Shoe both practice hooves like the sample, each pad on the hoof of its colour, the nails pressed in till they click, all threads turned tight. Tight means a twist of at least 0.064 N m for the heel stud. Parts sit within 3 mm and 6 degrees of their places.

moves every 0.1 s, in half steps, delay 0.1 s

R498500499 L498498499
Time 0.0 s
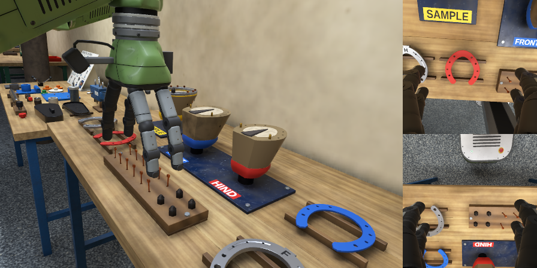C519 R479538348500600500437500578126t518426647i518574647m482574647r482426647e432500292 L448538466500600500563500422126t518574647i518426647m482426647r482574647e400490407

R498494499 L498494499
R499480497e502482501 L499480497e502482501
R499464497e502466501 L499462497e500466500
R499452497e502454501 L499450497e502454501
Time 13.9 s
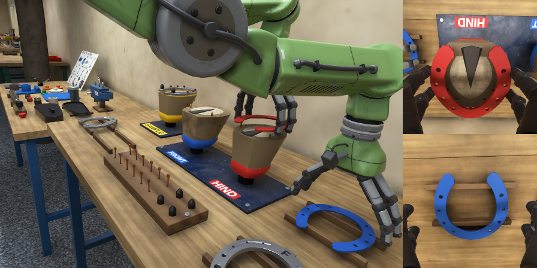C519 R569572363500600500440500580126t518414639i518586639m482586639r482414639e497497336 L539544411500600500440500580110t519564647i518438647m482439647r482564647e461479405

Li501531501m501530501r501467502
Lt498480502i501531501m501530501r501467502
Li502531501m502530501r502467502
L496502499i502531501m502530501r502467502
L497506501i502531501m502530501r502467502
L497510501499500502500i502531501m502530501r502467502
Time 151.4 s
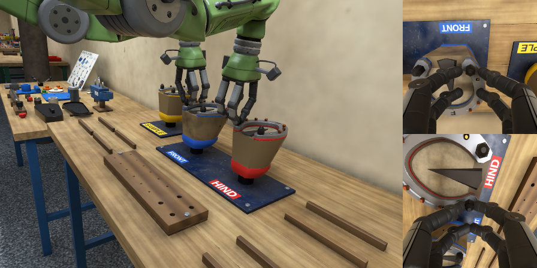C519 R522543416493599509421500439008t518488646i518512646m482506643r482494643e479490350 L495543458507599508428500570021t518519647i518481647m482482646r482518646e424494415

R514498500501616498500m500494497r500506497 L485498504500386500500
R514500497500616500500t500509496i500488495m500495498r500505498 L483498501502386501500
R513500494500616500500i500489495m500496498r500504498 L482498498502386501500
R513498492500616500500t500508497i500489496 L484498494501386498500e508480506
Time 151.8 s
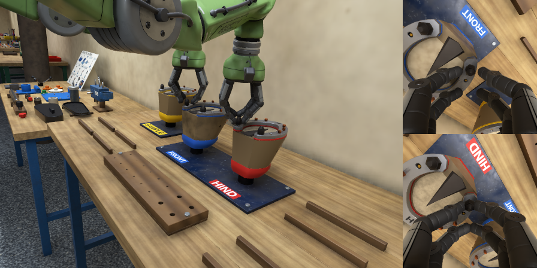C519 R526543417502599512402500518008t518488646i518512646m482506644r482494644e478494349 L491543459499599511400499494021t518519647i518481647m482481646r482518646e425489415

R511498488500616500500m500497499r500503499 L484496492501386498500e511480505
R509500487500616500500 L485498487500386500500e510476507
R506500484500616500500 L487498487500386500500e512474508
R504498483499616502500t501507497i500490496m500498499r500502499 L491498484500384500500e512476508
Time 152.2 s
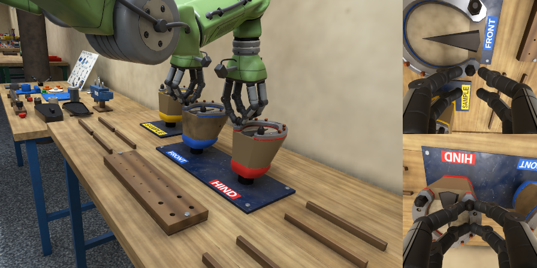C519 R529543415510599507448500585009t518488647i518512647m482507644r482493644e477496350 L488543457491599507437500423021t518519647i518481647m482481646r482518646e426484416

R501500481499616502500i500491496m500499499r500501499 L494498484500384500500
R498500482500616500500t501506498i500492497 L497500483500386500500
R492498483500614500500t500505498i500492497m500499500r500501500 L499500483500386500500
R490498483500614500500t500507497i500489496m500496499r500504499 L501500484500394500500
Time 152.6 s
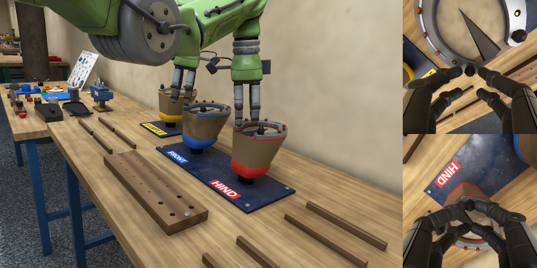C519 R529543411511599497529500596009t518488647i518513647m482507644r482493644e478497352 L488543454488599498515500401021t518519647i518481647m482481646r482518646e427479417

R487500487500616500500t500508497i500487495m500495498r500505498 L502500489500432500500
R488500489500608500500t500507497i500488495m500496498r500504498 L499500494500474500500
R493498493500568500500t500506498i500490496m500498499r500502499
R496498495500526500500i500491497m500499500r500501500 L498498499
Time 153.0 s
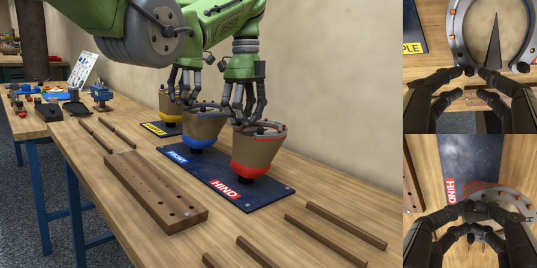C519 R527543409506599490588500547009t518488646i518513646m482506644r482494644e479498353 L488543452490599493553500415021t518519647i518481647m482481646r482518646e427477417

Rt500506498i500492497
Rt500505498m500499500r500501500
Rt500504498i500495498m500500499r500500499 Lt500497500i500503500m500502500r500498500
Rt500501500i500498500m500500499r500500499 L497500498503498499500t500495500i500505500m500504500r500495500
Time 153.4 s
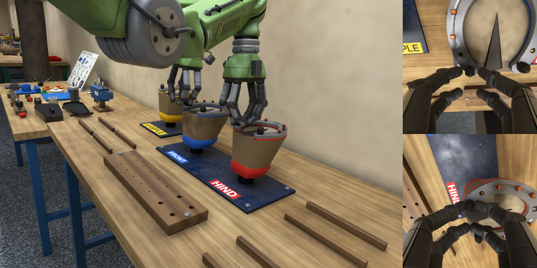C519 R527543408505599490590500543009t518488647i518513647m482507644r482493644e479498353 L488543452490599493553500415020t518518647i518482647m482482646r482518646e427477417

R499498497t500499500i500501500m500501500r500499500 L497502498t500495500i500505500
Rt500499500i500501500 Lt500496500i500505500m500504500r500495500
R499496497500496500500t500498500i500502500m500502501r500498501 L499500497500498500500t500499500i500502500m500501500r500499500
R502496501500472500500t500498499i500502499m500503500r500497500 Lt500492496i500512495m500511496r500489495
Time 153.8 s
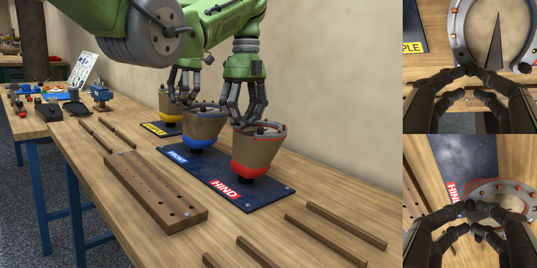C519 R527543408505599490590500544013t518486647i518515647m482508644r482492644e479498353 L488544452490599494554501416011t518514647i518486647m482486646r482513647e427477417

R505496503500444500500t500495500i500505500m500507501r500493501 L498498499500504500500t500482491i500525487m500523488r500476488
R507496507500414500500i500504500m500508501r500492501 L496498502500528500500t500478488i500532481m500529483r500471483
R508494510500396500500m500507502r500493502 L494498506500556500500t500480489i500530482m500522487r500479487
R505496511500388500500m500505501r500495501 L496498509500584500500t500479490i500530483m500521488r500479488
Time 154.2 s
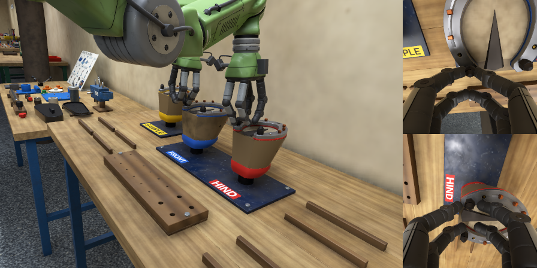C519 R529543410510599494552500585021t518482647i518519647m482516645r482484645e478497353 L488544453489599496537500407007t518511645i518488646m482494642r482504642e427478417

R504496512500386500500m500503501r500497501 L497498512500604500500t500480490i500529484m500521489r500480489e499526497
R501500513500384500500 L500498514500612500500e498532496
R498498513500384500500e498492492 L504498512500614500500m500520489e496530495
R494498513500386500500 L507498512500614500500t500481491i500527485m500519489r500481489e496526495
